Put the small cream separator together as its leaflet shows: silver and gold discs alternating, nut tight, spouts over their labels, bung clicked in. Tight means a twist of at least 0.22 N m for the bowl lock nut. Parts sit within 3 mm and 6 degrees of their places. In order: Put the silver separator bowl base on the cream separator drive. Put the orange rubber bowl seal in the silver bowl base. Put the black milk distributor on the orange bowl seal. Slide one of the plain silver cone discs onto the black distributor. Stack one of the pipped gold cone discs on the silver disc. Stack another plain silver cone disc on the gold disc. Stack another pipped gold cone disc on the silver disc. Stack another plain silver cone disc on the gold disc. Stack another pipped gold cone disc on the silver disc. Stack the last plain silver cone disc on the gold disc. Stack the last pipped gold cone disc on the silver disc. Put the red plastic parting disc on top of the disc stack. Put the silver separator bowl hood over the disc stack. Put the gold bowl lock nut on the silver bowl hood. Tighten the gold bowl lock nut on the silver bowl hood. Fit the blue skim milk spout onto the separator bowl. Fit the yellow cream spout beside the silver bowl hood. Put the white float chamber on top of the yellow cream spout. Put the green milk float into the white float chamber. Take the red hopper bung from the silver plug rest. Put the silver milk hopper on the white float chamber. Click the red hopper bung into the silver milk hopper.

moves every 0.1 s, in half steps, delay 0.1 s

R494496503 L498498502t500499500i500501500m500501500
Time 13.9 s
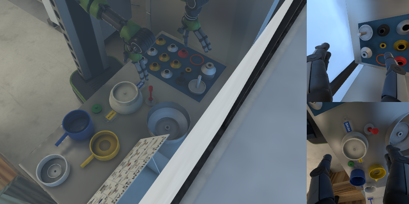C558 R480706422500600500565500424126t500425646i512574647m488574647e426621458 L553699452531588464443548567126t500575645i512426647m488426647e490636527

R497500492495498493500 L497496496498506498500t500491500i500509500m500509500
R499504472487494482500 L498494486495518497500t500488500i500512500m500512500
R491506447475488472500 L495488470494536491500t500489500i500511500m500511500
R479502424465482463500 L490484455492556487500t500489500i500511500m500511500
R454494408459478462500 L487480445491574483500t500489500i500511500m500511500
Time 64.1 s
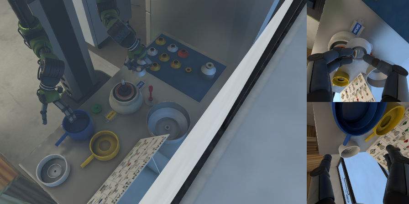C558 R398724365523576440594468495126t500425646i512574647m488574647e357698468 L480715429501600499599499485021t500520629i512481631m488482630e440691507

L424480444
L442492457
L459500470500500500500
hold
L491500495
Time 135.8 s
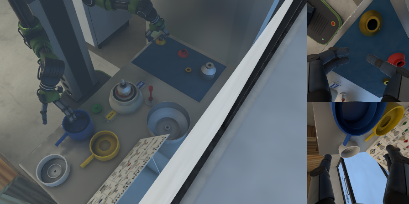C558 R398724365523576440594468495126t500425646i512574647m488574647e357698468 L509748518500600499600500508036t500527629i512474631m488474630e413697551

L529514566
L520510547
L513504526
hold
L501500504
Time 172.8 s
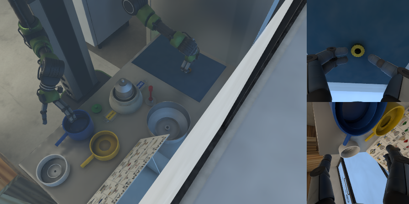C558 R398724365523576440594468495126t500425646i512574647m488574647e357698468 L554759468500600500561500579043t500531630i512471631m488471630e479675505

L500534500
hold
hold
Lt500495500i500504500m500504500
Li500505500m500505500
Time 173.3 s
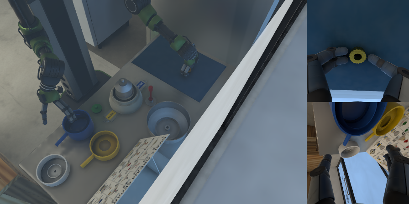C558 R398724365523576440594468495126t500425646i512574647m488574647e357698468 L554763468500600500561500579041t500530630i512471631m488472630e482672503

Lt500495500i500505500
Lt500495500i500505500m500505500
L498498502t500495500i500505500m500505500
Lt500500499i500505500m500505500
Lt500501499i500499500m500502500
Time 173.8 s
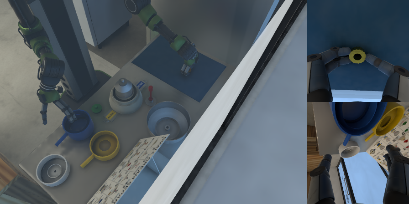C558 R398724365523576440594468495126t500425646i512574647m488574647e357698468 L554763468500600500561500579029t500524630i512477631m488479631e482672503

Lt500496498i500502499m500501499
Lt500492497i500503498m500502499
Lt500490496i500505498m500503498
Li500506498m500504498
Lt500493497m500505498
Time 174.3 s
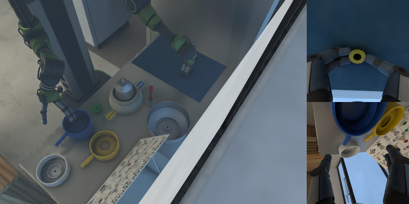C558 R398724365523576440594468495126t500425646i512574647m488574647e357698468 L554764468500600500561500579027t500522629i512477631m488479630e482672503

hold
hold
hold
hold
L496496503
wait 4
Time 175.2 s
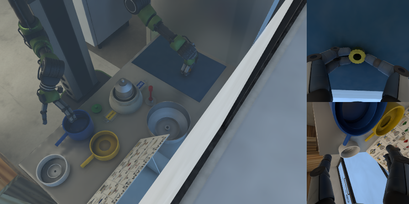C558 R398724365523576440594468495126t500425646i512574647m488574647e357698468 L554763468500600500561500579027t500522629i512477631m488479630e481673503

R498492502e502494498 L498490502e504490497
R498480502e502482498 L498478502e504478497
R498464502e502466498 L498464502e504462497
R498450500e502454498 L498450502e502454500
R498438500e503450495 L498436502e496452503
R498436500e503448493 L498434502t500494498i500507497e496452503
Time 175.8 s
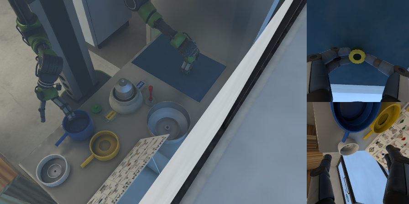C558 R398716365523576440594468495126t500425646i512574647m488574647e357691468 L554756468500600500561500579027t500522629i512477631m488479630e481667504

R498440502e503448495 L496438503e498450502
R498446502e502448498 L498444502e502444498
R500446502e502448498 L498444500e504444497
R498446500e502448498 L498444500e504444497
R498446500e502448498 L498444500e504444497
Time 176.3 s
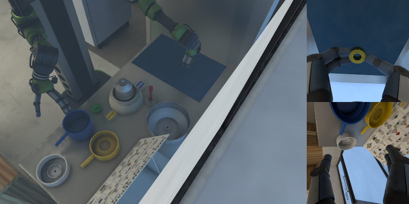C558 R398704365523576440595468495126t500425646i512574647m488574647e357680468 L554743468500600500561500579028t500523629i512478630m488479630e480656504

R498448500e502448498 L498446502e504444497
R498448502e502448498 L498446502e504444497
R498448502e502448498 L498446502e504444497
R498448502e500448498 L498448502e504442497
R498448502e502448498 L498446502e504442497
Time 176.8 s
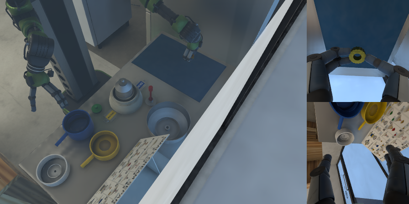C558 R398693365523576440594468495126t500425646i512574647m488574647e357668468 L554732468500600500561500579028t500523629i512478630m488479630e480645504

R498452502e500448498 L498450502e505440495
R498460502e500448500 L498458502e511436492
R498474502e500464500 L498474500e511452492
Le507472495
hold
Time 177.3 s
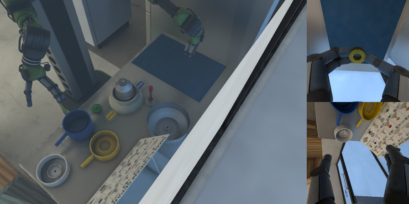C558 R398686365523576440594468495126t500425646i512574647m488574647e357659468 L554725468500600500561500579028t500523629i512478630m488479630e481634503

L498496502
hold
R498498500
hold
L491488497498492500500
L484476489498480498500
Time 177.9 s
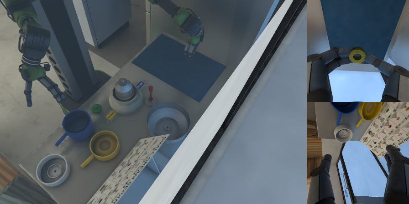C558 R398685365523576440594468495126t500425646i512574647m488574647e357659468 L554725468500600500561500579028t500523629i512478630m488479630e481635504

L466468469495454495500
L444468447493422493500
L425472427489396494500
L415474419487380496500
L411480420486374500500
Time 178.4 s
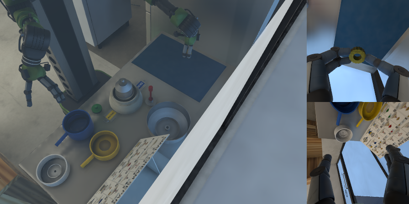C558 R398685365523576440594468495126t500425646i512574647m488574647e357659468 L545720458505600495518504598028t500523629i512478630m488479630e479632497

L410482422487372506500
L406484425488374510500
L405484429488374512500
L400488434490374514500
L398490438490374516500t500494499m500505497
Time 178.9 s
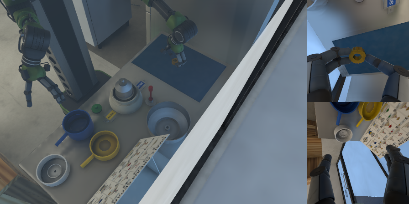C558 R398686365523576440594468495126t500425646i512574647m488574647e357659468 L526717440509599492431511572028t500523629i512478630m488479630e477629492

L395492443490372516500
L394492447492372515500
L390494452494372515500
L387494454496372515500
L385496458496372515500
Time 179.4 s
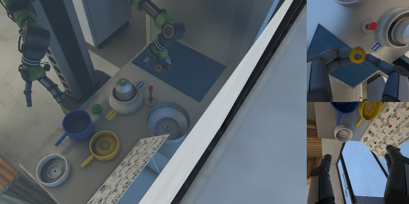C558 R398685365523576440594468495126t500425646i512574647m488574647e357659468 L504715428506600495401505486028t500523630i512478630m488479630e463644501

L382496463498372512500
L381498467498374511500
L381500469499374508500
L392500472499386506500
L405500476499400504500
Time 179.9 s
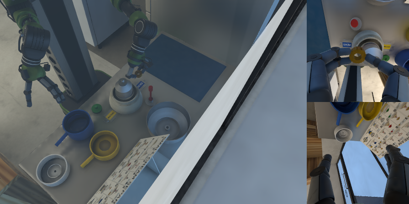C558 R398685365523576440594468495126t500425646i512574647m488574647e357659468 L479715420501600499453500412028t500523630i512478630m488479630e445654514

L426502482498422502500
L443504489500442500500
L466502493500464500500
hold
L494498501498494500500
